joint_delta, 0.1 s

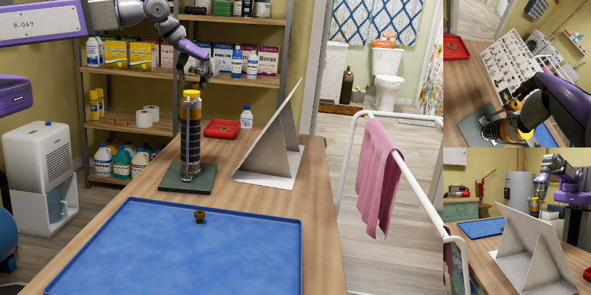R joints -23 99 45 2 -63 -5, 618 266 284, -1 -1 -100, 89 46 -1, 33, tips 15 23 122, 24 71 123, 6 71 123, -9 31 75, -18 32 68. Torso joints 705. Base. Camera 908 -838 503, -17 92 -34, 98 19 5

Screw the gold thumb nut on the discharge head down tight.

R553496526706430148500t500500500i500500500m500500500r500501502l500500502 B500500500
